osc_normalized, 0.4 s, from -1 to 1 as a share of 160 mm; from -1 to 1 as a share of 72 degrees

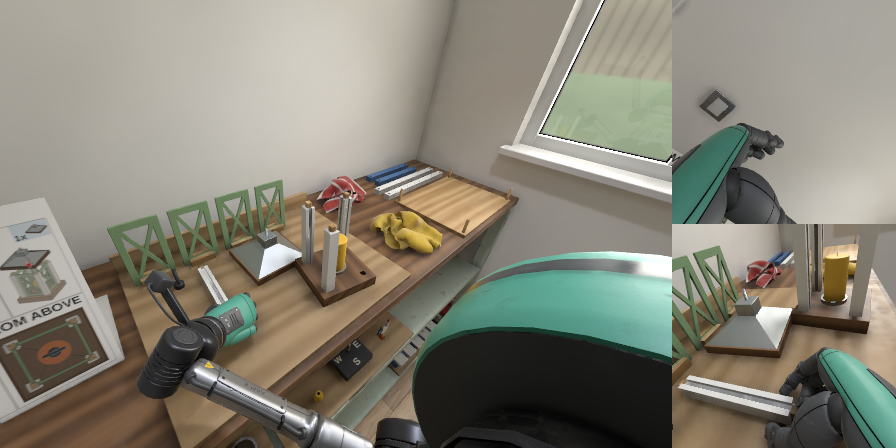R 504 -170 28, 69 -4 -72, -7 -100 0, 19, tips 15 23 124, 15 71 125, 7 43 74, -10 40 66, -22 39 59. L 464 296 500, 22 -97 2, -97 -22 -8, 96, tips 15 12 123, 21 -106 124, 4 -106 125, -13 -107 122, -28 -104 102. Base. Head -44 30. Camera 111 -62 498, 57 -60 -56, -69 -72 7

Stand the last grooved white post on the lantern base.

[0.000, 0.000, 0.000, 0.000, 0.000, 0.000, 0.73, 0.001, 0.024, 0.000, 0.000, -0.023, 0.000, 0.000, 0.000, 0.000, 0.000, 0.000, 0.000, 0.000, 0.000, 0.000, 0.000, 0.000, 0.000, 0.000, 0.000, 0.000, -1.00, 0.000, 0.000, 0.000, 0.000, 0.000, 0.000, 0.000, 0.000, 0.000, 0.000, 0.000, 0.000, 0.000, 0.000, 0.000, 0.000, 0.000, 0.000, 0.000, 0.000]
